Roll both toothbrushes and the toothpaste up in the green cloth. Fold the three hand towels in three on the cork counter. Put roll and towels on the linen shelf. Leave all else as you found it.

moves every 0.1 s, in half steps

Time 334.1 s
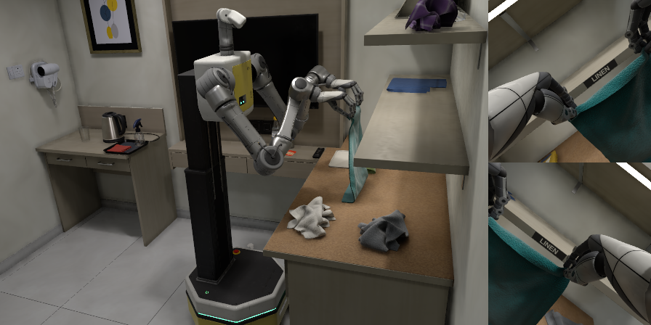C521 R600625686550586489584449482001t519552633i525569635m506568636r489563632e513654649 L621626738542586473427550546000t518453634i524440635m507436635r489444632e551667800

R508546495500500496500t503526486 L506546496498500496500t504470485
R506548496500500496500t503526486 L508548495498500496500t504470485
R508548495498500496500t503526486 L508548497498500496500t504470485
R508548495500500496500t503526486 L508548495498500496500t504470485
R510548495500500494500t503526486e465514493 L508548495498500496500t504470485
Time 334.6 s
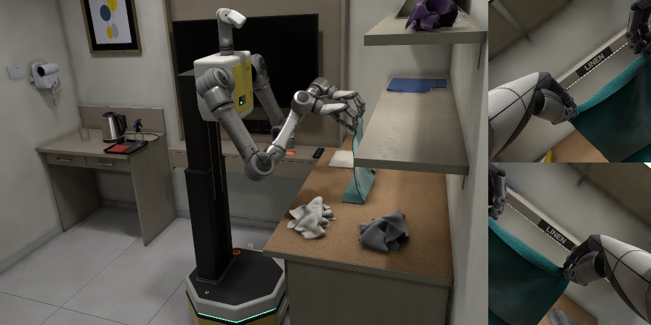C521 R602636685552585488583447482001t519552633i525569635m506568636r489563632e504659648 L623637737544585471428553545000t518453634i524440635m507436635r489444632e540672803

R510548493t503526486e467512492 L510548495498500494500t504470485
R510548493500500494500t503526486e470512496 L510548495498500494500t504470485
R510550495500500494500t503526486e470514500 L510548495498500494500t504470485
R510550495500500494500t503526486 L512548495496500494500t504470485e475506518
R512550493498500494500t503526486 L512550495496500494500t504470485e484502529
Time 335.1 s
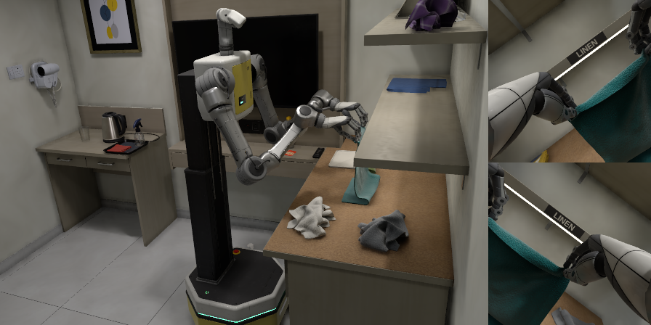C521 R606650683556582487580443482001t519552633i525569635m506568637r489563632e495663647 L627652735548582469431557544000t518453634i524440635m507436635r489444632e530675806

R514548493497500492500t503526486 L514548495496500494500t504470485e484502521
R516544493499500492500t503526486 L514546493498500494500t504470485
R516542493500500494500t503526486 L515542491496500494500t504470485
R519538491500500494500t503526486 L519538491496500494500t504470485
R523536488499500492500t503526486 L523536490496500494500t504470485
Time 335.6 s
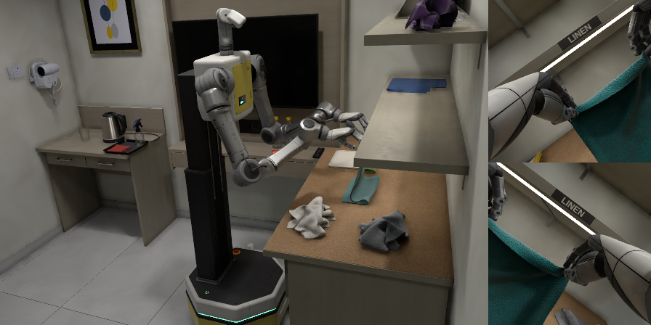C521 R611662681560578486577438483001t519552632i525569635m506568637r489563632e491665648 L632663733552579466433562542000t518453634i524440635m507436635r489444632e526676807

R527532486499500492500t503526486 L529534488495500492500t504470485e508500495
R531530486497500492500t503526486 L533532487495500492500t504470485e516496501
R537528483497500492500t503526486 L535528485495500492500t504470485e519496493
R539526483499500492500t503526486 L537526483496500494500t504470485
R539522483499500492500t503526486e519496507 L539522483498500494500t504470485
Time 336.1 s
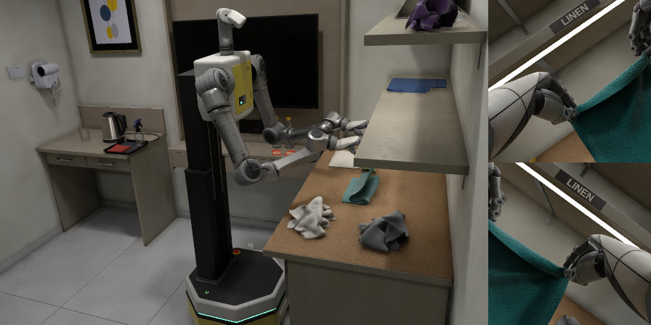C521 R621669677565574485572433484001t519552632i525570635m506569637r489563632e492666651 L642671729556574463437567539000t518453634i524440635m507436635r489444632e529675805

R539518483499500492500t503526486e523494506 L539518483497500492500t504470485
R539514481499500492500t503526486e525492506 L539512483495500492500t504470485
R539508483500500494500t503526486 L539508483t504470485
R539504483498500494500t503525486 L541506483498498496500t504470485
R541504483498500494500t503525486 L541506483498500494500t504470485
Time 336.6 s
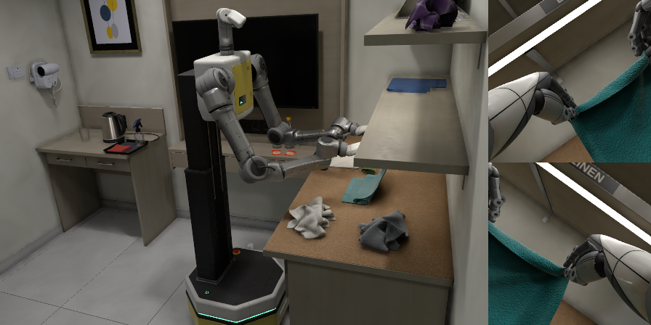C521 R632673673569570484569429485001t519553632i525570635m506569637r489563632e498664652 L653674724559571462440571537000t518453634i524440635m507436635r489444632e534674798

R543504481500500494500t503525486 L541504483498500494500t504470485
R543502481500500494500t503525486 L543502483498500496500t504470485
R541502483t503525486 L543500481498500496500t504470485
R541500481500500496500t503525486e538480503 L541502483498500496500t504470485
R539500481500500496500t503525486e538478501 L539502485498498496500t504470485
